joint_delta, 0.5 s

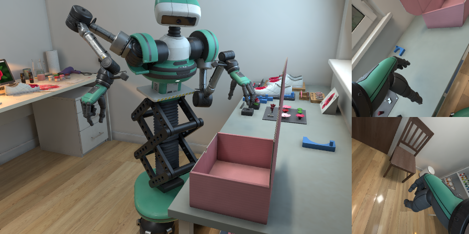R joints 49 137 -63 139 63 -61 108, 262 -535 144, 0 0 -100, 20 -98 0, 13, tips 15 27 124, 15 67 126, 7 43 74, -10 40 66, -21 40 59. L joints 15 -11 -19 140 -20 -111 3, 415 114 138, 0 0 -100, -100 0 0, 96, tips 15 12 123, 21 -106 124, 4 -106 125, -13 -107 122, -28 -104 102. Torso joints 203. Base. Camera 1261 -914 519, -75 57 -34, 61 79 -2

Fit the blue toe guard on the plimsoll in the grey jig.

R502504502506501498502499t499500500i500500500m500500500r500500500l500500500 L498501504504503500498500 B549389381
